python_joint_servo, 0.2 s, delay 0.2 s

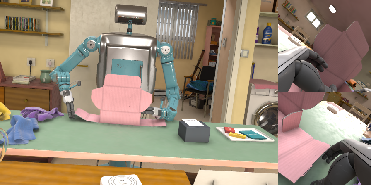R joints 1 44 -5 116 47 -62 15, 423 -289 19, -6 21 -97, 98 18 -2, 60, tips 15 9 125, 21 84 125, 4 84 125. L joints 5 18 -15 87 129 -44 -31, 440 74 75, -2 -100 2, -98 1 -19, 48, tips 16 -17 121, 21 -79 125, 4 -79 125. Torso joints 305. Base. Camera 2008 -30 460, -98 6 -18, 5 100 8
right.servo_j([0.015, 0.771, -0.090, 2.028, 0.826, -1.077, 0.265])
right.gripper.move(0.060)
right.move_thumb(0.015, 0.009, 0.125)
right.move_index(0.021, 0.084, 0.125)
right.move_middle(0.004, 0.084, 0.125)
left.servo_j([0.083, 0.312, -0.269, 1.512, 2.249, -0.771, -0.548])
left.gripper.move(0.048)
left.move_thumb(0.016, -0.017, 0.121)
left.move_index(0.021, -0.079, 0.125)
left.move_middle(0.004, -0.079, 0.125)
torso.move(0.305)
base.move(0.000, 0.000, 0.000)

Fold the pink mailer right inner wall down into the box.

right.servo_j([-0.162, 0.656, -0.036, 2.113, 0.760, -0.764, 0.179])
right.gripper.move(0.061)
right.move_thumb(0.015, 0.009, 0.124)
left.servo_j([0.078, 0.315, -0.272, 1.494, 2.244, -0.777, -0.550])
left.gripper.move(0.059)
left.move_thumb(0.005, -0.005, 0.120)
left.move_index(0.021, -0.079, 0.126)
left.move_middle(0.002, -0.077, 0.125)
